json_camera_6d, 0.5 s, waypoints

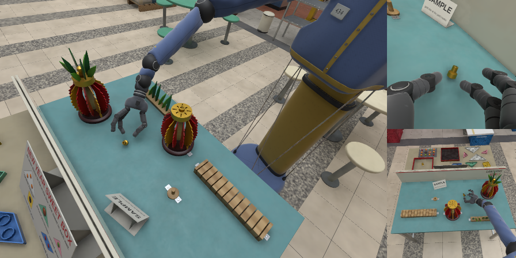R -317 12 934, -25 97 -8, -93 -26 -28, 57, tips 0 -30 177, 15 72 179, -15 28 178. Base. Camera 813, 13 -64 -76
{"arm": {"position": [-0.317, 0.012, 0.934], "rotation": [0.287, -0.003, -0.958, -0.926, -0.258, -0.276], "gripper": 0.057, "thumb": [0.000, -0.030, 0.177], "index": [0.015, 0.072, 0.179], "middle": [-0.015, 0.028, 0.178]}, "base": [0.000, 0.000, 0.000]}

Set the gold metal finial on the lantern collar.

{"arm": {"position": [-0.325, 0.028, 0.936], "rotation": [0.288, -0.005, -0.958, -0.926, -0.257, -0.277], "gripper": 0.063, "thumb": [0.000, -0.030, 0.176], "index": [0.015, 0.084, 0.178], "middle": [-0.015, 0.028, 0.178]}, "base": [0.000, 0.001, -0.001]}
